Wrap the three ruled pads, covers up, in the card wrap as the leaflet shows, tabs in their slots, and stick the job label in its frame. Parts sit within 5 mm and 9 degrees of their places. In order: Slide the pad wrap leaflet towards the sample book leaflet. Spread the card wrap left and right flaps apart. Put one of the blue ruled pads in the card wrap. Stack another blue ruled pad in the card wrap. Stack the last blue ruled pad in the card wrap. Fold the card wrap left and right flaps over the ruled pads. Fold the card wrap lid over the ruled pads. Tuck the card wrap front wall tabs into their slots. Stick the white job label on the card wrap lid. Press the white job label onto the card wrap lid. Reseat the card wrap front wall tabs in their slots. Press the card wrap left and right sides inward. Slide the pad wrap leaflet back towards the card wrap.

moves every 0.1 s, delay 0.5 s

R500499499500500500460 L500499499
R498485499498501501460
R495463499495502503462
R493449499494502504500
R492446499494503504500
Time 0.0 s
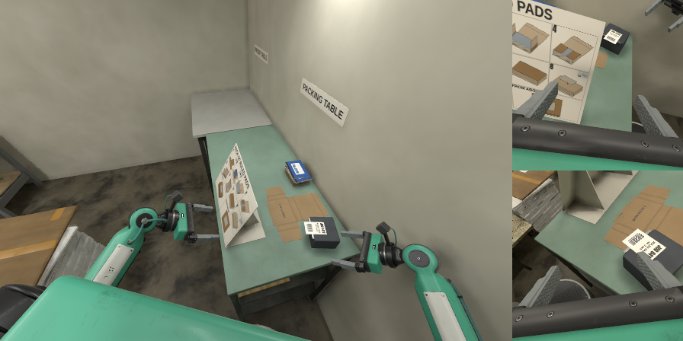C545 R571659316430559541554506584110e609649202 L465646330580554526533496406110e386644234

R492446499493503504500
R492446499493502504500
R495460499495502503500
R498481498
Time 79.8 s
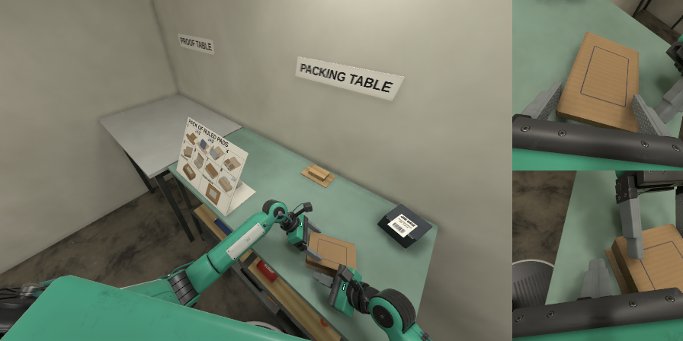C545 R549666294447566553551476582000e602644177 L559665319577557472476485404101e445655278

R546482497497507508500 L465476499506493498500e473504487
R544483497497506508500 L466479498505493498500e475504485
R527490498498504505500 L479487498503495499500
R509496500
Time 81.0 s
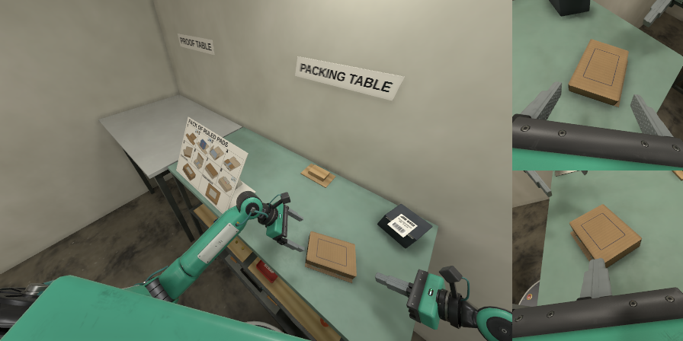C545 R587648289442558558571500571000e619624164 L540648320581557487484500401100e430655275

hold
R504499506499504493540
R510500513498507486500
R512499516498509483500
R512499516498509483500
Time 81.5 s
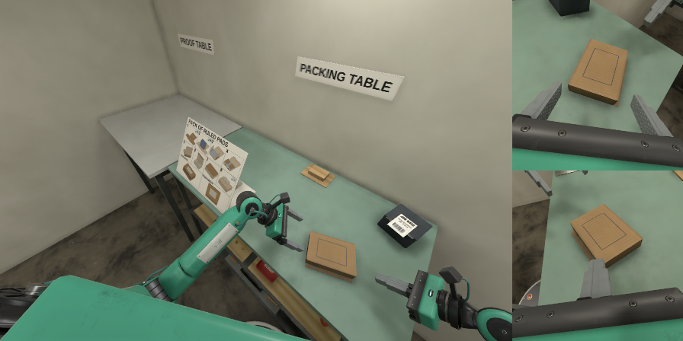C545 R587648289442558558571500571000e619624164 L540647320581557487484500401100e430655275

R512498515498509483500
R513498515499509483500
R513498515499509483500e494520524
R512498514498509484500e481531528
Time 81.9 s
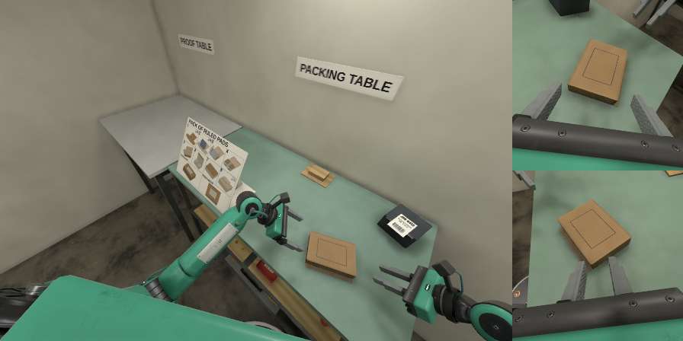C545 R590648293454566560575492566040e621624166 L540647320581557487484500401100e430655275

R512497514498510484500e470537530
R512497514499510483500e465537532
R511496513498509483500e470531532
R511497511498509483500e472525531
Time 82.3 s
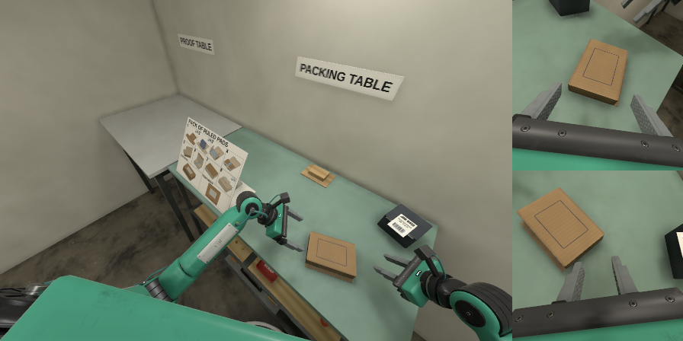C545 R596648300481575563579473555040e623628174 L540647320581557487484500401100e430655275

R511497511498509483500e474520528 L499499499
R511497511498509484500e484514527
R511496511498509484500
R512495513498509483500e488510527
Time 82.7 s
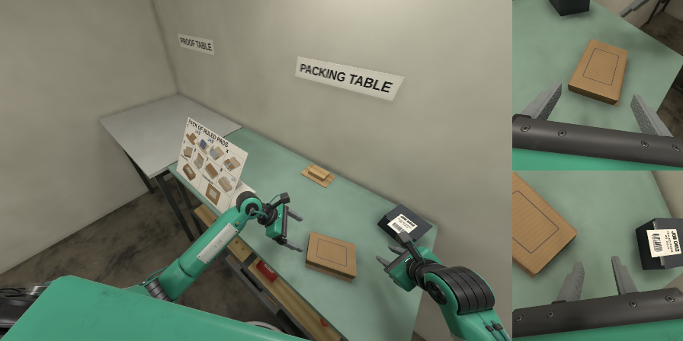C545 R601647305506578563578457546040e612643187 L540648320581557487484500401100e430655275

R514494516498509483500e481511529
R515494518498509483500e488508530
R513495515498509483500e497503526
R513498513499509484500e491504520
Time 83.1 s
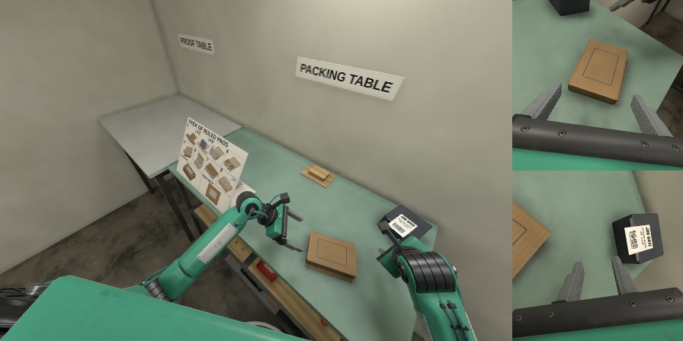C545 R608646311536574557570438536040e603651199 L540647320581557487484500401100e430655275

R517508513499506488500e484506512
R519517514499504492500
R513513508
hold
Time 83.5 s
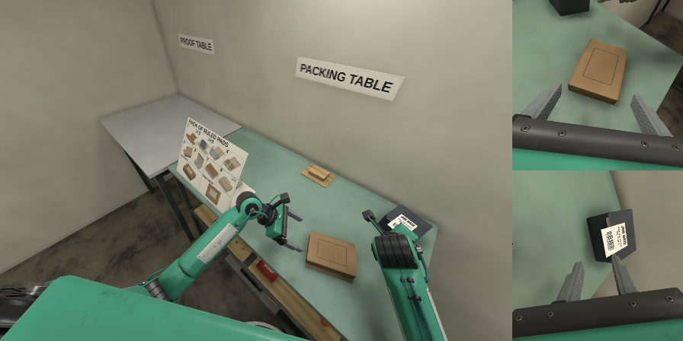C545 R614644319561563548556423529040e598655211 L540648320581557487484500401100e430655275

R500499499
hold
hold
hold
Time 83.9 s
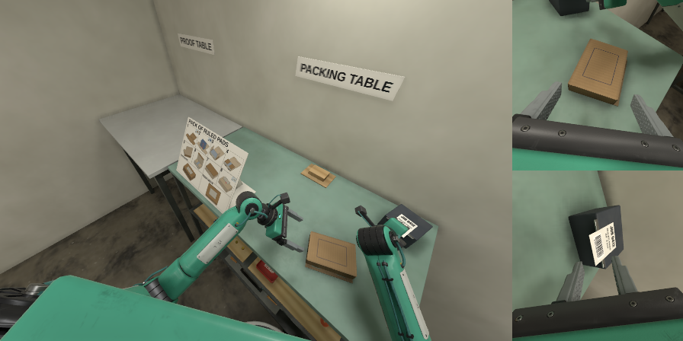C545 R621648325574553541546415526040e594656217 L540647320581557487484500401100e430655274

R500499499
R501499500
hold
hold
hold
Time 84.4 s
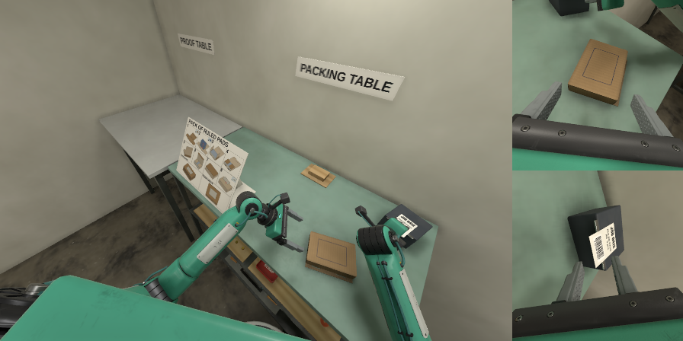C545 R622649325574553541546415526040e594656217 L540647320581557487484500401100e430655274

R505502504500499500500
R511505510
R514507510501499500500
R513508508
R511506505
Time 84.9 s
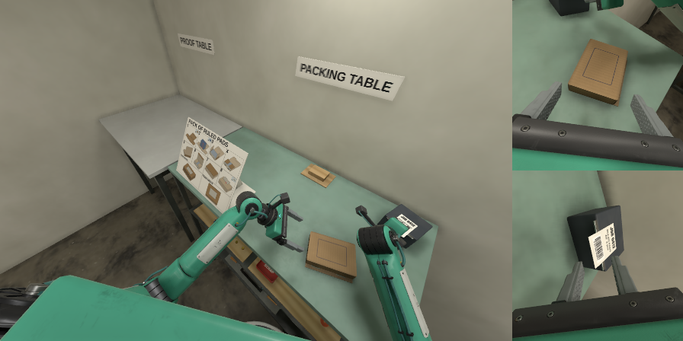C545 R622649325574553541546415526040e594656217 L540647320581557487484500401100e430655274

R508503504e507497503
R504501502
hold
hold
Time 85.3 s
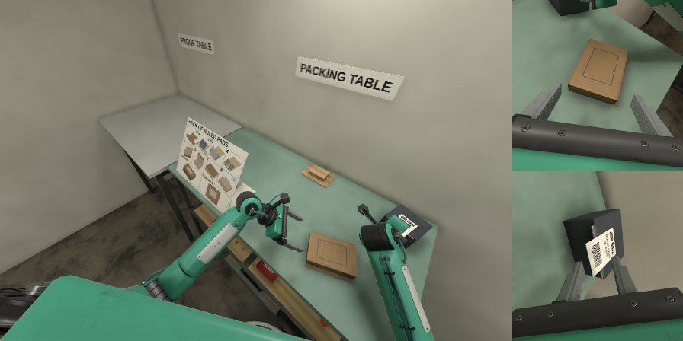C545 R626650328574553542546415526040e595656219 L540647320581557487484500401100e430655275

hold
hold
R499499499500500500460
hold
